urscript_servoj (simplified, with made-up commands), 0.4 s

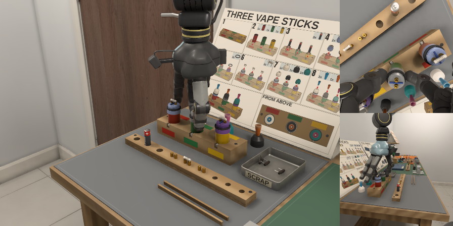R joints 0 40 24 107 -26 38 -19, 670 207 76, 1 0 -100, 52 86 1, 30, tips 0 -28 176, 30 106 171, 0 26 178, -30 104 173. Torso joints 499. Camera 145 -393 448, 54 73 -42, 79 -61 -3
servoj([-0.0071, 0.7036, 0.4179, 1.8664, -0.4462, 0.6554, -0.3335])
rq_move(204)
set_thumb([0.000, -0.028, 0.176])
set_index([0.030, 0.106, 0.171])
set_middle([0.000, 0.026, 0.178])
set_ring([-0.030, 0.104, 0.173])
set_torso([0.499])

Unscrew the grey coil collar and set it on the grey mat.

servoj([-0.1249, 0.6781, 0.2602, 1.8633, -0.2738, 0.6308, 0.1481])
rq_move(191)
set_thumb([0.000, -0.033, 0.176])
set_index([0.030, 0.110, 0.169])
set_middle([0.000, 0.031, 0.178])
set_ring([-0.030, 0.106, 0.171])
